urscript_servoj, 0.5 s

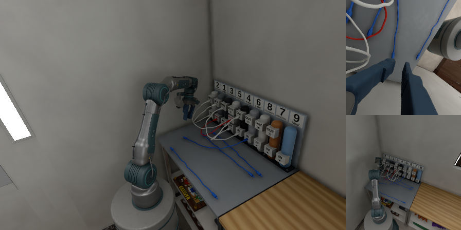R joints -33 29 79 6 89 -71, 464 307 184, -30 -7 -95, -93 -20 31, 21. Torso joints 38. Base. Camera -55 -765 867, 33 82 -48, 89 -43 -13
servoj([-0.5675, 0.5048, 1.3799, 0.1038, 1.5522, -1.2379])
rq_move(195)
set_torso([0.038])
set_base([0.000, 0.000, 0.0000])

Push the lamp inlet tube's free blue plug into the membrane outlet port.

servoj([-0.5918, 0.6238, 1.4576, 0.0925, 1.3541, -1.3125])
